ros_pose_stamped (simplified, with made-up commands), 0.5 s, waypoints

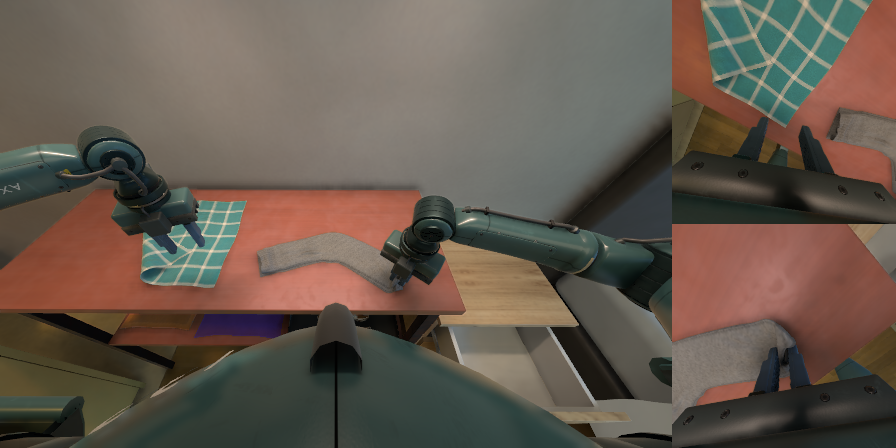R 373 -146 795, 5 6 -100, -60 -80 -7, 13. L 398 315 893, 0 0 -100, 33 -94 0, 44. Base. Head 0 47. Camera 108 0 1265, 68 0 -73, 0 -100 0
right_pose: {position: {x: 0.3735, y: -0.1463, z: 0.7946}, orientation: {x: -0.948, y: 0.317, z: -0.014, w: 0.034}}
right_gripper: {position: 0.0134}
left_pose: {position: {x: 0.3976, y: 0.3150, z: 0.8930}, orientation: {x: 0.986, y: 0.167, z: 0.002, w: 0.002}}
left_gripper: {position: 0.0438}
base: {forward: 0.0000, left: 0.0000, turn_left: 0.000}
head: {pan: 0.000, tilt: 0.822}

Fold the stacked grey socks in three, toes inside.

right_pose: {position: {x: 0.3775, y: -0.1405, z: 0.7908}, orientation: {x: -0.947, y: 0.319, z: -0.011, w: 0.030}}
right_gripper: {position: 0.0065}
left_pose: {position: {x: 0.3981, y: 0.3148, z: 0.8932}, orientation: {x: 0.986, y: 0.167, z: 0.001, w: 0.002}}
base: {forward: 0.0001, left: 0.0000, turn_left: 0.000}
